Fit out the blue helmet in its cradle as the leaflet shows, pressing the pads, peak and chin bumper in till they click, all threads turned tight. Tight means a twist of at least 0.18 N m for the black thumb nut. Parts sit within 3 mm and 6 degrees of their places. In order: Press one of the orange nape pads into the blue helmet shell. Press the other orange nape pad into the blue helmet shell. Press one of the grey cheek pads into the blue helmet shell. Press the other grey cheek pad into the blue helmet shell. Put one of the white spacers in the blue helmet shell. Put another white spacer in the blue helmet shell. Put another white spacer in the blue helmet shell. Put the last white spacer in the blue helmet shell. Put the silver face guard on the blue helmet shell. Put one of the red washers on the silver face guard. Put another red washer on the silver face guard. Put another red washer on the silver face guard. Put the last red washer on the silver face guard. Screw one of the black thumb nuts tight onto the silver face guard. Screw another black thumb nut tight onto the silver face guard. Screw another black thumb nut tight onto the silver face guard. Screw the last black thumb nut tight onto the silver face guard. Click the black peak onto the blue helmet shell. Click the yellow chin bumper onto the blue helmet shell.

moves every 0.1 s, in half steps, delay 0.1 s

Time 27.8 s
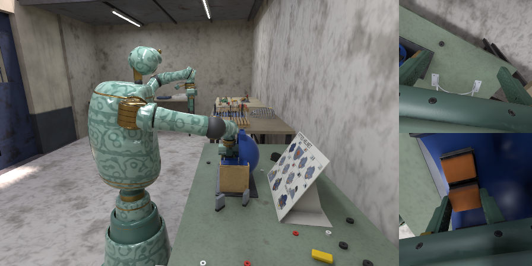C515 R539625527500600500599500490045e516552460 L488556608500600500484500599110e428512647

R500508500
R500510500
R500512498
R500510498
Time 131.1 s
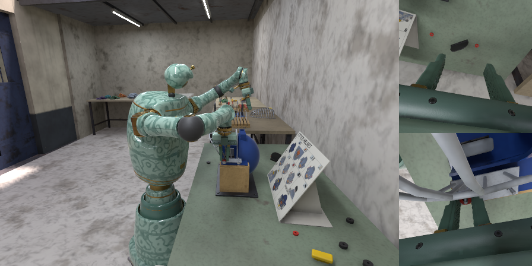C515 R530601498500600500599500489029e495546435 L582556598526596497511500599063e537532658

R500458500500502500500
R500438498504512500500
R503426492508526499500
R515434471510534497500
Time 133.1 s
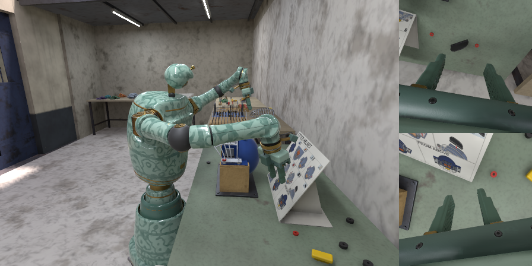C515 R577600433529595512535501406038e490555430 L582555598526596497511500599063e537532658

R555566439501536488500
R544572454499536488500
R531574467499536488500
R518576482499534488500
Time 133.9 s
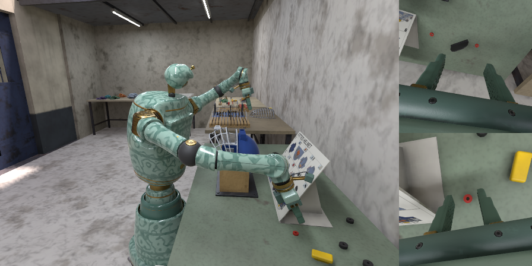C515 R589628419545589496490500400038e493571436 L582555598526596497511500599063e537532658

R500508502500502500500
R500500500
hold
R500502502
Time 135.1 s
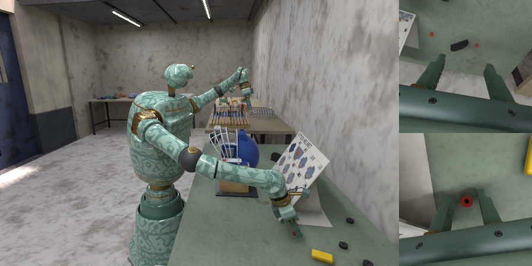C515 R589641420545589495489500401038e495577439 L582555598526596497511500599063e537532658

hold
R498500500500500500462
hold
hold
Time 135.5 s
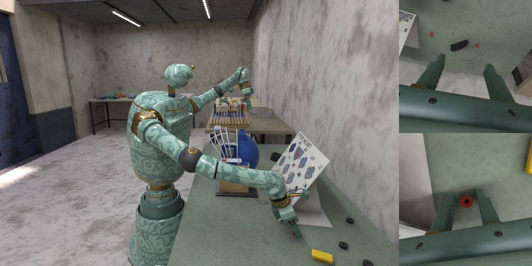C515 R588641420546589495489500401018e494577439 L582555598526596497511500599063e537532658

hold
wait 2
R500480500
R500456502500498500500
R499426508500488500500
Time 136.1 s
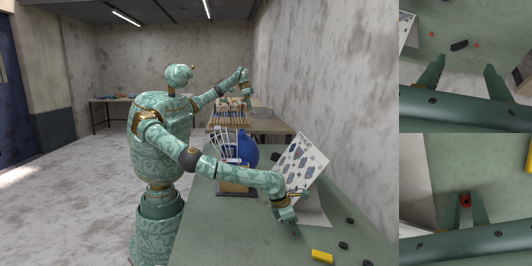C515 R588640420545589495489500401018e494576439 L582556598526596497511500599063e537532658

R493406517500478500500
R481400538500468502500
R471410559500464502500
R462422572502464502500
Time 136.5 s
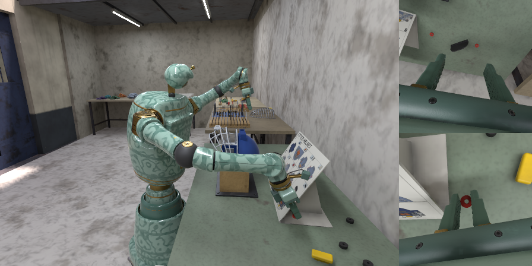C515 R587622423546589500502499400018e490568432 L582555598526596497511500599063e537532658

R457426580502462500500
R453428581502460500500
R451430581500460502500
R449432581500462502500
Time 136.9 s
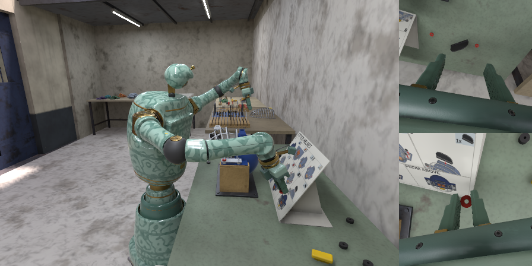C515 R578607439544589513529499404018e482561425 L582556598526596497511500599063e537532658

R445434581502462502500
R445438583502462502500
R444444587502460502500
R446454595500460502500
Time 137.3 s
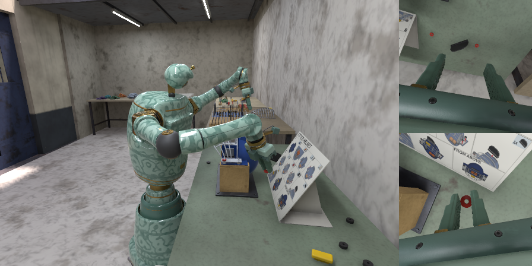C515 R566592457538589525556500417018e477554422 L582555598526596497511500599063e537532658

R451462601500462502500
R453472605502462502500
R457480606502462502500
R459488608502462500500
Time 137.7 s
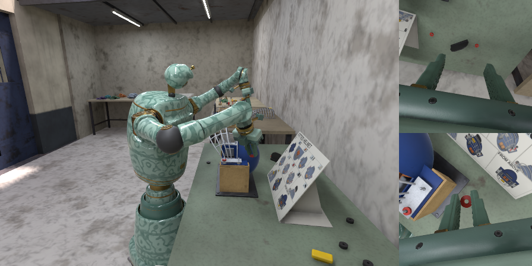C515 R557585475530589533574500433018e478552422 L582555598526596497511500599063e537532658

R461498602500462500500
R469524575500464500500
R480550546500468502500
R492556521502478502500
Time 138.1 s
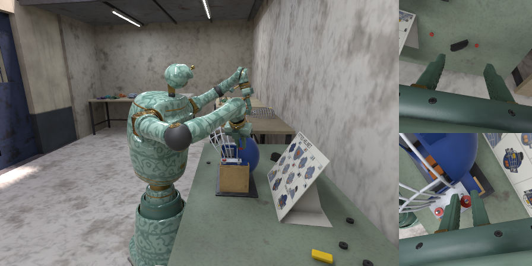C515 R549585495520590539589500455018e485552426 L582555599526596497511500599063e537532658

R497542506
R498522500
hold
hold
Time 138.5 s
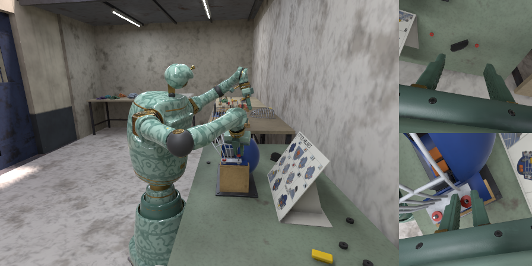C515 R548594498516589542593501463018e485557427 L582555598526596497511500599063e537532658

hold
R502502498
R502508498500500498500
R500512500
R500514500
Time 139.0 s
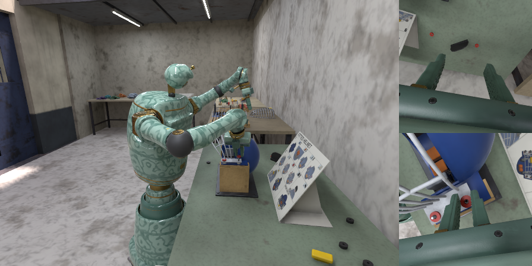C515 R548596497517589542593500463018e485558427 L582555598526596497511500599063e537532658

R500518500
R500522500
R500518500
R498512500
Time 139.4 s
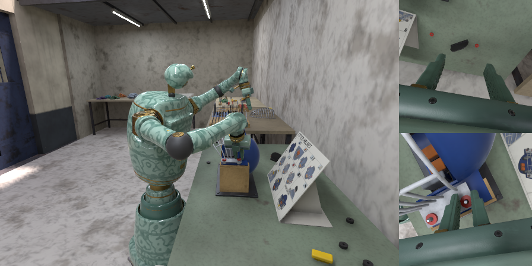C515 R548600497516589542593500463018e485559427 L582555598526596497511500599063e537532658

R498506500
hold
hold
R500502500500500500510 L510516503500506502500
R502496500500500500509 L523534506500514504500
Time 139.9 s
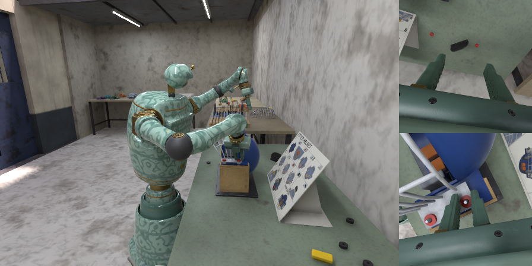C515 R548600497517589542593500463018e485560427 L582555598526596497511500599063e537532658

R502478500 L541560510501526506500
R498458498498500500500 L556578515501534508500
R490436479490500503500 L564586518503538508500
R480422456483500508500 L566588518503538508475
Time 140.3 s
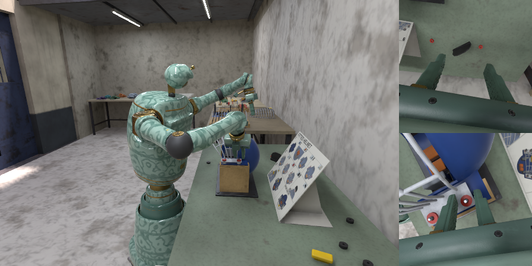C515 R548596497517589542593500463027e485558427 L589567600521598494527500596063e539538658

R466426433479500508500 L566588516505538508500
R452438418479500508500 L566590518505538506500
R446450408481500508500 L566590518505538506500
R443454407485500509500 L566590518507538505500
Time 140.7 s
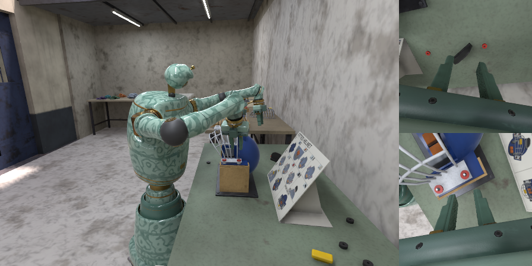C515 R542582485513595529593499463027e480545424 L603585604512599492552500585038e543546655

R445458406485500509500 L566590520507538505500
R445458404485500507500 L564592524506540503500
R445458406483500508500 L561594527508538503500
R445456404483498508500 L556596525508538503500
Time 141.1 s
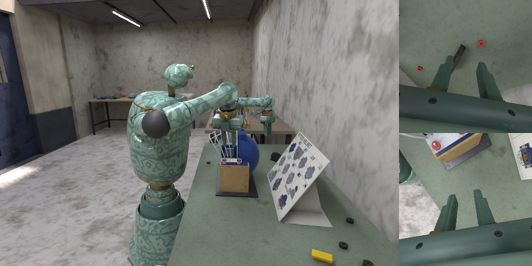C515 R531572465508598519593499463027e466537419 L616604609505600494574501568038e551553647

R449458404485498507500 L544594520508538501500
R449458404485500507500 L529590515508534501500
R449456406485500507500 L517572509506524499500
R454458414487500507500 L506548501504512500500
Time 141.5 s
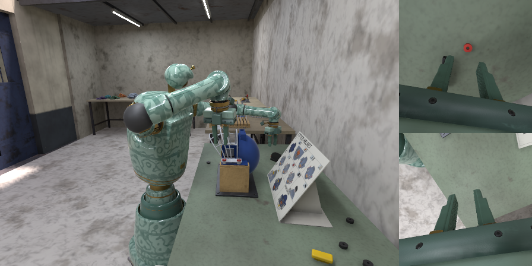C515 R520564445504600508593500464027e454532417 L625624614500600499589500546038e556562635

R464468435488500505500 L502524500
R476480458 L500508500
R488490479496500502500 L500502500500500498500
L500500500
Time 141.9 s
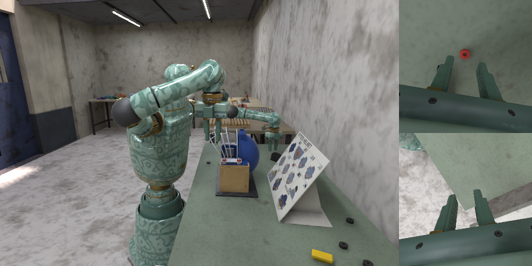C515 R513557432501600501593500464027e446528417 L626631614500600501591500541038e557565632

hold
hold
hold
L498514500
L498532498e501508494
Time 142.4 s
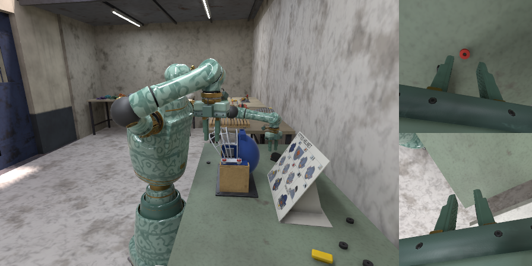C515 R512556431500600501593500464027e446528417 L626631614500600501591499541038e557566632

L498544498
L500542500
L500534500
L500524500
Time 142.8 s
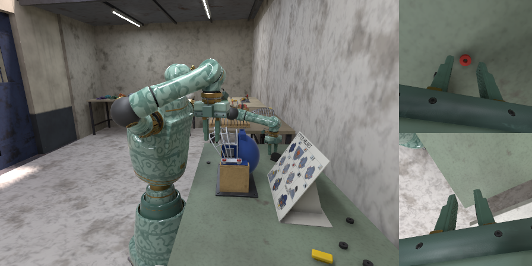C515 R512556431500600500593500464027e446528417 L626640614500600501591499541038e557569629

L500512500
hold
hold
L498498500500500500462
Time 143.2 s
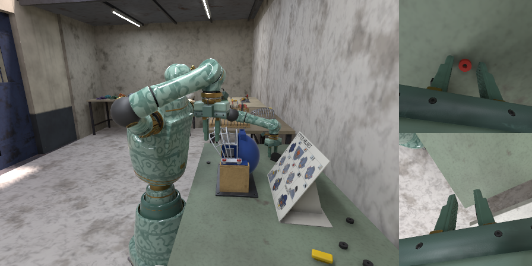C515 R512556431500600500593500464027e446528417 L626642614500600501591499541038e557570629

hold
hold
L500500500
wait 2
L500478500
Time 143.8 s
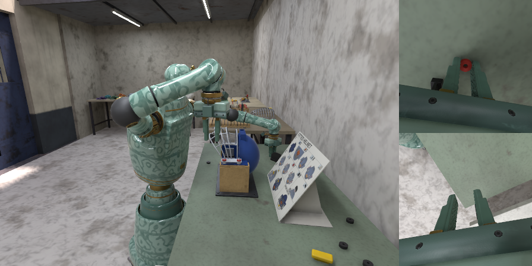C515 R512556431500600500593500464027e446528417 L626642614500600501591499541018e557570629

L498454498500502500500
L490424495500508500500
L477406486500514500500
L455404472498514502500
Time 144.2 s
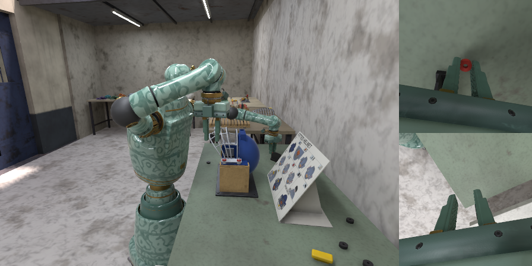C515 R512556431500600500593500464027e446528417 L625633613501600501592499539018e557566633

L434416460500512502500e479456552
L423428453500512502500
L417432449500512502500
L415434447498512504500
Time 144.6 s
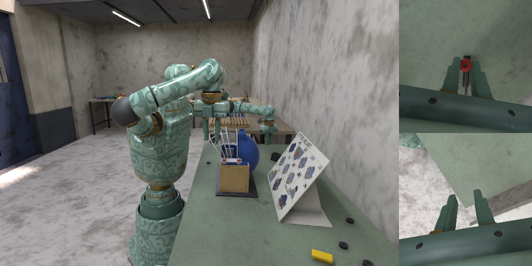C515 R512556431500600501593500464027e446528417 L614615606502600501595498530018e552557644

L415438445498512504500
L415442445500512502500
L414442441500512502500
L415442443500512502500
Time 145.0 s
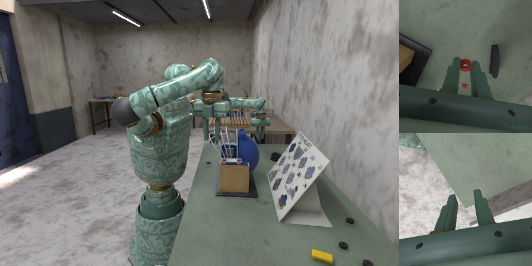C515 R512556431500600500593500464027e446528417 L597602594502600500598498521018e549552648

L414444441500512502500
L412446442500514502500
L410450440500514502500
L408460438500516502500
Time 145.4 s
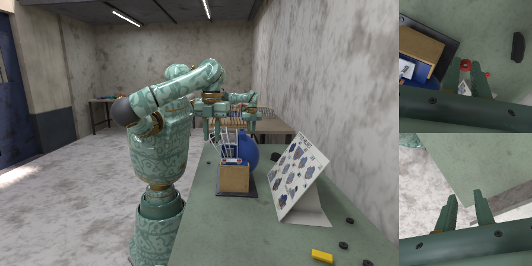C515 R512556431500600500593500464027e446528417 L580590582502600500599498513018e550545647

L406474438500520504500
L415508445500526504500
L432540458498528502500
L460552475498520502500
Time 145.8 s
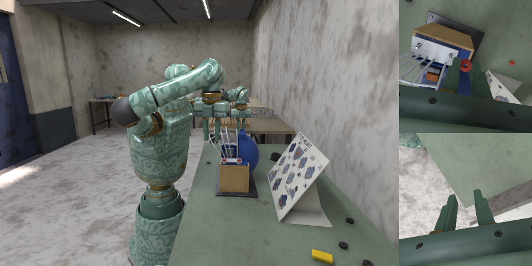C515 R512556431500600500593500464027e446528417 L560587568501600500600499496018e554541639

R500498500 L483544489498510502500
L496526498
hold
hold
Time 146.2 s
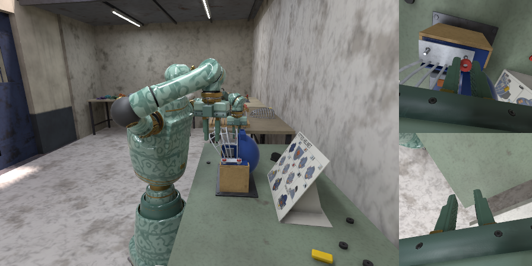C515 R512556431500600500593500464027e446528417 L556595566501600500599499489018e555545638

hold
L502504498502498500500
L502508496
L500512498
L500516500
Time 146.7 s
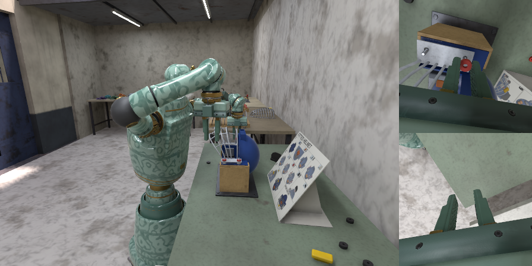C515 R512556431500600500593500464027e446528417 L557596566501600500599499490018e555545637

L500520500
L500522500
R500500500 L500520500
L500516500
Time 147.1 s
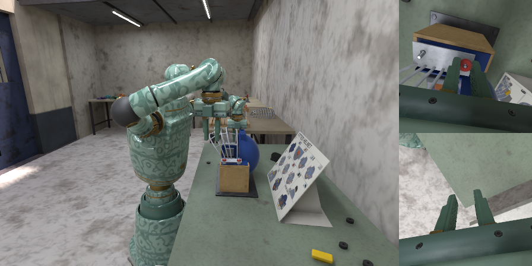C515 R512556431500600500593500464027e446528417 L557600566501600500599499490018e556548637

hold
hold
hold
L500502500500500500510
L500496500
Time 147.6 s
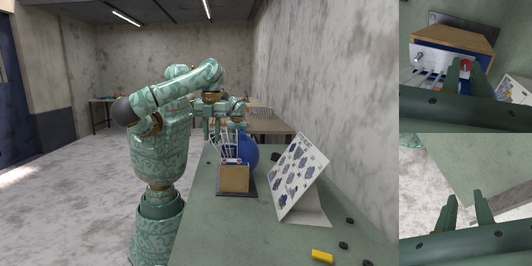C515 R512556431500600500593500464027e446528417 L557601566501600500599499490018e556549638

L500480500
L504460500
L526446496
L554446493
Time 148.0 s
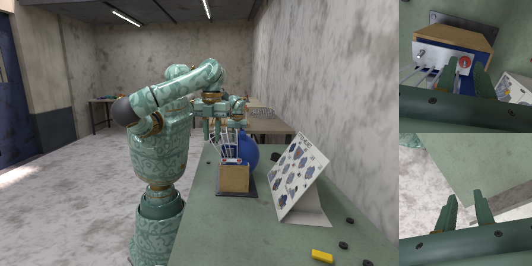C515 R512556431500600500593500464027e446528417 L557597566501600500599499490028e555546637

L581476489
L597514485500500500510
L603542483
L601550483
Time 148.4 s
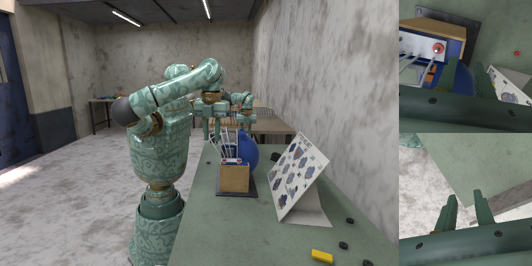C515 R512556431500600500593500464027e446528417 L572592564500600500599500490036e557545633

L597554483
L597556481
L597558479
L594560478
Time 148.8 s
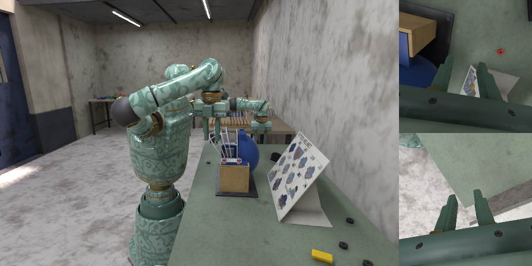C515 R512556431500600500593500464027e446528417 L593603560500600501599501490038e561553624

L592562476
L588566476
L569576482
L547582488
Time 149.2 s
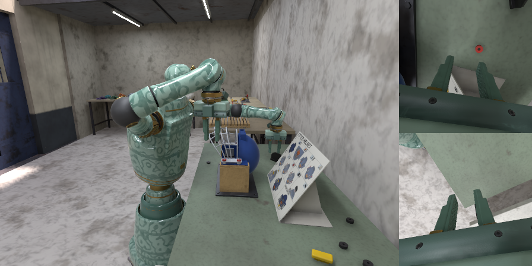C515 R512556431500600500593500464027e446528417 L612616556499600501599501490038e563561608

L526570494
L512550497500500496500
L502526500
hold
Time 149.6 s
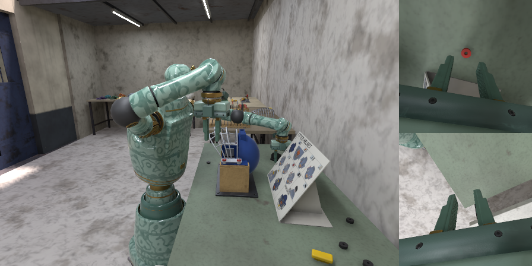C515 R513556431500600500593500464027e446528417 L618630554500600501599500490038e562568598

hold
hold
L500516498
L500532498
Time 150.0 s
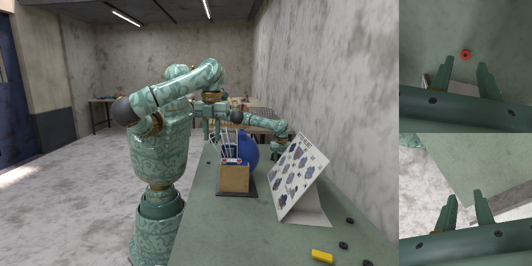C515 R512556431500600500593500464027e446528417 L618631554501600501599500490038e562568599

L500544498
L502544498
L500536500
L500522500
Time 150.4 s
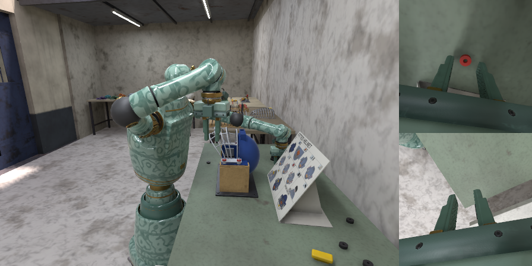C515 R512556431500600500593500464027e446528417 L618639554500600501599500490038e561572596

L500510500
hold
hold
L498500500498500500462
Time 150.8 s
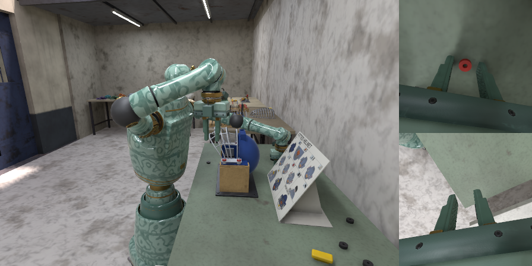C515 R512556431500600500593500464027e446528417 L619642554500600501599500490038e560574595

hold
hold
hold
hold
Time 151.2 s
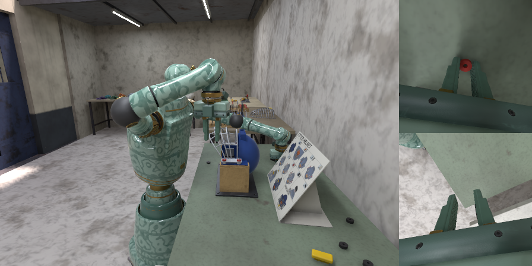C515 R512556431500600500593500464027e446528417 L618642554500600500599500490019e561574595

hold
L500480500
L498460500502502498500
L490432505502512500500e509462535
L479412508500524500500
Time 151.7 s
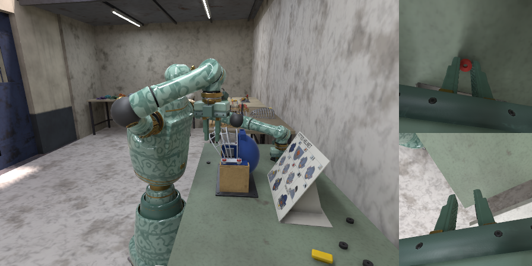C515 R513556431500600501593500464027e446528417 L618638554501600501599499489019e561572597

L464402499500530502500
L452410484500528502500
L446420463500526502500
L443426443500522502500
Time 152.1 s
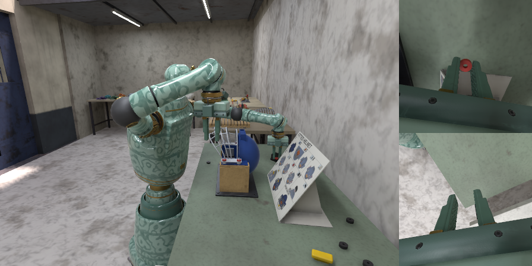C515 R512556431500600500593500464027e446528417 L612620553502600501596499471019e563563606

L448436430502522502500
L453440422500524500500
L461446421500526500500
L469452424500528500500
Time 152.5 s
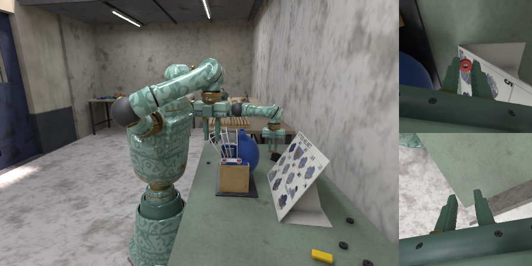C515 R512556431500600500593500464027e446528417 L602606539501600501590499456019e564556601

L479462444500524500500
L485474465500516500500
L491486487
hold
